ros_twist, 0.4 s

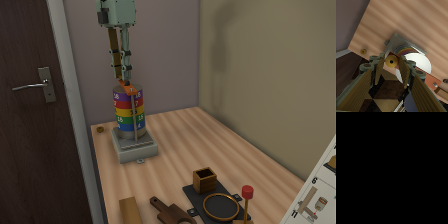R 543 821 1077, 0 0 -100, 40 -92 0, 38. Camera 408 -43 1273, 31 87 -39, 94 -35 -3

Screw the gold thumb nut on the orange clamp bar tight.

twist: {linear: {x: 0.000, y: 0.000, z: 0.000}, angular: {x: 0.00, y: 0.00, z: 1.53}}
gripper: {position: 0.038}
